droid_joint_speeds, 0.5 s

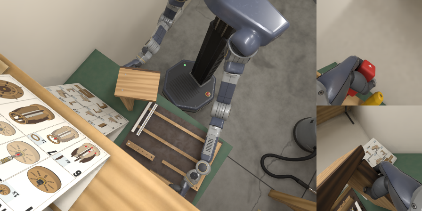R joints 42 14 -72 109 -21 -44 112, 552 -26 1067, 61 72 -32, 77 -64 1, 22, tips 15 25 125, 21 62 126, 4 62 125, -12 62 123, -28 60 109. L joints 44 53 -16 38 83 -30 6, 724 535 1066, 83 -50 -25, -52 -85 -4, 9, tips 21 -29 122, 20 -58 123, 5 -48 122, -12 -52 121, -28 -68 109. Torso joints 656. Base. Camera 632 376 2103, -14 -20 -97, -82 57 0

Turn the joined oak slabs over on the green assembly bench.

[0.00, 0.00, 0.00, 0.00, 0.00, 0.00, 0.00, 0.93, 0.002, -0.002, 0.002, 0.000, 0.000, 0.000, -0.001, 0.001, 0.002, 0.000, 0.000, 0.000, 0.000, 0.000, 0.000, -0.05, -0.02, 0.10, -0.12, 0.14, 0.00, -0.27, 1.00, 0.000, 0.000, 0.000, 0.000, 0.000, 0.000, 0.000, 0.000, 0.000, 0.000, 0.000, 0.000, 0.000, 0.000, 0.000, 0.000, 0.000, 0.000, 0.000]
